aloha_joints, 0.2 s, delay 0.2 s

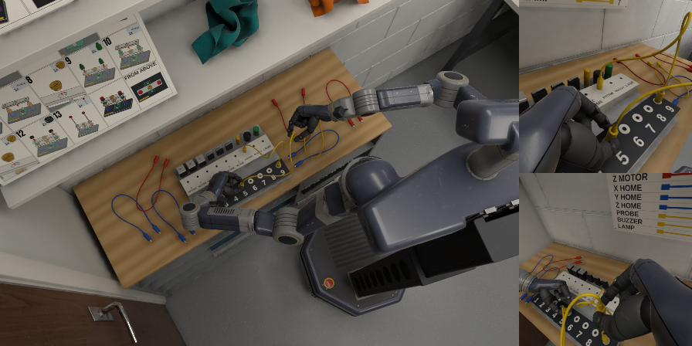R joints -4 58 -75 90 43 -48 76, 352 275 259, -36 62 -70, 86 51 0, 2, tips 15 35 124, 16 58 125, 7 45 63, -10 43 56, -22 41 51. L joints 83 36 -24 45 66 -107 -61, 311 466 60, -8 -70 -71, -98 20 -9, 1, tips 18 -34 124, 18 -56 126, 7 -45 63, -10 -43 56, -22 -42 51. Torso joints 639. Base. Camera -116 538 1444, 31 -10 -95, -30 -96 1
[1.442, 0.633, -0.412, 0.777, 1.157, -1.871, -1.066, 0.01, 0.018, -0.034, 0.124, 0.018, -0.056, 0.126, 0.007, -0.045, 0.063, -0.010, -0.043, 0.056, -0.022, -0.042, 0.051, -0.072, 1.019, -1.317, 1.576, 0.759, -0.834, 1.329, 0.02, 0.015, 0.035, 0.124, 0.016, 0.058, 0.125, 0.007, 0.045, 0.063, -0.010, 0.043, 0.056, -0.022, 0.041, 0.051, 0.639, 0.000, 0.000, 0.000]

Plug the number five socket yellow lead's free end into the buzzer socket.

[1.441, 0.637, -0.407, 0.801, 1.154, -1.885, -1.040, 0.00, 0.017, -0.057, 0.115, 0.020, -0.032, 0.114, 0.007, -0.045, 0.063, -0.010, -0.043, 0.056, -0.022, -0.042, 0.051, -0.071, 1.019, -1.316, 1.578, 0.759, -0.835, 1.330, 0.00, 0.017, 0.052, 0.118, 0.019, 0.041, 0.119, 0.007, 0.045, 0.064, -0.011, 0.043, 0.055, -0.021, 0.041, 0.051, 0.638, 0.000, 0.000, 0.000]
